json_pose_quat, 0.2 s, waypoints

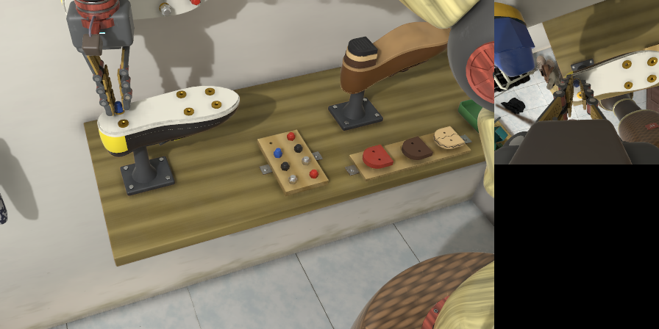R 681 259 194, 1 0 -100, -36 -93 -1, 14. Camera -60 391 787, 61 -32 -72, -45 -89 1
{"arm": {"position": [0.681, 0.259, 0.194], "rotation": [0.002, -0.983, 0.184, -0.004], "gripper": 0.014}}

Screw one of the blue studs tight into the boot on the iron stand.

{"arm": {"position": [0.681, 0.260, 0.193], "rotation": [0.002, -0.966, 0.257, -0.003], "gripper": 0.010}}
